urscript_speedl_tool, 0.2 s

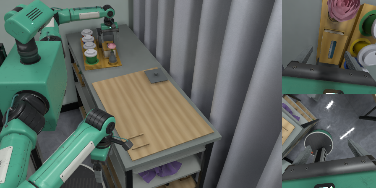R -121 820 621, -1 100 0, -19 0 -98, 110. L -207 955 1782, 0 100 1, -97 0 -24, 95. Base. Camera 1080, 0 63 78, 100 -1 0

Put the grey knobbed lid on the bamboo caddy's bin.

speedl(in_tool([0.000, 0.000, 0.000, 0.00, 0.00, 0.00]), a=5) # right
rq_move(0) # right
speedl(in_tool([0.150, -0.110, -0.157, 0.00, 0.02, -0.03]), a=5) # left
rq_move(34) # left
set_base([0.000, 0.000, 0.00])
